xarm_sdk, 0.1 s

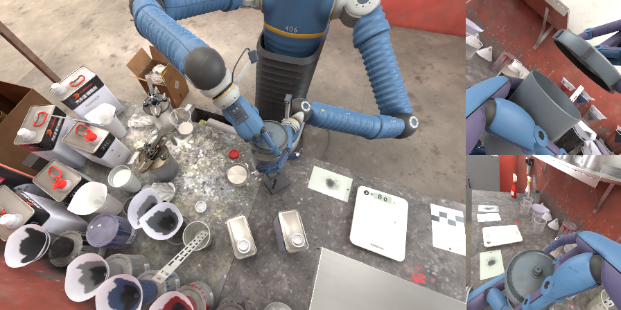R 798 91 326, -31 33 -89, 73 68 0, 64, tips 13 -8 144, 16 106 142, 7 37 66, -9 36 58. L 815 67 212, 69 -72 -4, -72 -69 -2, 99, tips 15 28 137, 23 -91 141, 6 -82 144, -11 -87 138. Camera 1108 157 834, -38 -23 -89, -37 93 -7
right.set_servo_cartesian([797.9, 91.0, 325.9, -179.8, -27.0, 132.8])
right.set_gripper_position(470)
right.move_thumb(13.2, -8.0, 144.5)
right.move_index(16.1, 105.9, 141.9)
right.move_middle(6.9, 36.6, 65.5)
right.move_ring(-8.9, 35.9, 57.8)
left.set_servo_cartesian([815.2, 66.6, 211.7, -153.1, -87.6, -73.3])
left.set_gripper_position(727)
left.move_thumb(14.9, 27.8, 137.4)
left.move_index(22.7, -91.1, 140.9)
left.move_middle(5.5, -82.0, 144.1)
left.move_ring(-10.5, -87.4, 138.1)

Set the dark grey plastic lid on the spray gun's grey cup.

right.set_servo_cartesian([797.3, 88.6, 299.1, -178.2, -27.8, 132.1])
right.set_gripper_position(360)
right.move_thumb(16.2, 33.7, 146.9)
right.move_index(17.4, 51.1, 136.8)
right.move_middle(6.9, 36.6, 65.4)
right.move_ring(-8.9, 36.0, 57.8)
left.set_servo_cartesian([815.8, 66.2, 211.5, -157.6, -87.1, -68.8])
left.set_gripper_position(617)
left.move_thumb(14.7, -0.7, 145.6)
left.move_index(21.7, -63.4, 139.8)
left.move_middle(5.2, -56.1, 135.2)
left.move_ring(-10.6, -75.8, 136.0)
